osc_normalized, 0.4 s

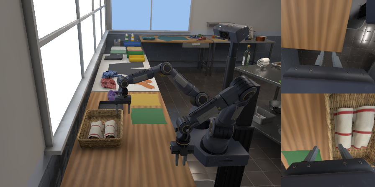R 612 -153 152, 0 -1 -100, 100 0 0, 70. L 324 361 122, 0 -1 -100, -100 0 0, 26. Base. Camera 613 1293 905, -8 -92 -39, -100 7 2

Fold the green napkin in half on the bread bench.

[0.000, -0.004, -0.001, 0.000, 0.000, 0.000, -0.26, 0.000, -0.004, 0.001, 0.000, 0.000, 0.000, 0.52, 0.000, -0.326, 0.000]
